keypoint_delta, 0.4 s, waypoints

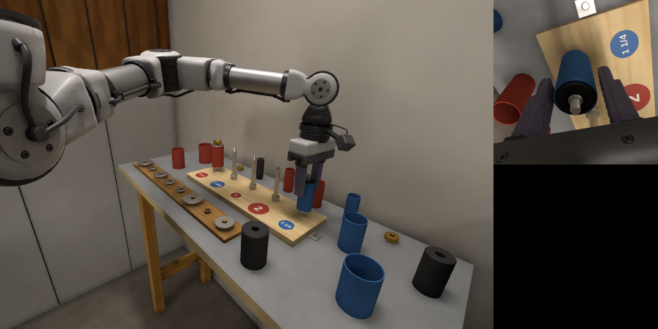R 153 234 483, 0 100 0, -78 0 -62, 45. Base. Camera 327, 2 35 94, 100 -4 0

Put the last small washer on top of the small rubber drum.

R499474502500499499500500499
